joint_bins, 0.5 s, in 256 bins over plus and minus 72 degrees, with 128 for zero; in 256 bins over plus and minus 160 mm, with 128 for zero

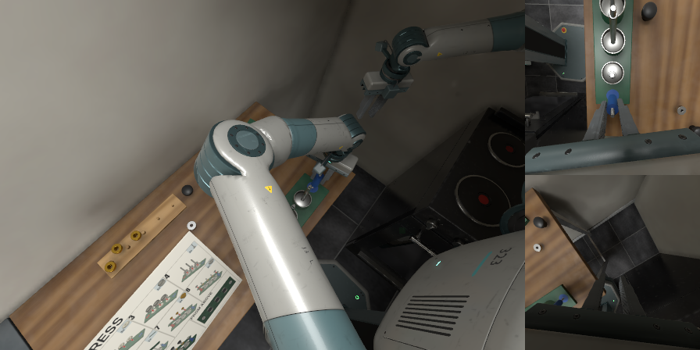R joints 101 76 -118 119 -96 74 -101, 459 -454 178, 0 0 -100, -58 -82 0, 32. L joints 91 -15 -117 92 -90 62 32, 423 -197 102, -1 0 -100, 97 26 -1, 24. Torso joints 893. Base. Camera 333 211 876, 26 -33 -91, -70 -72 6

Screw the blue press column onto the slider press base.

128 128 128 128 128 128 128 64 126 128 126 127 127 127 128 0 128 128 128 128
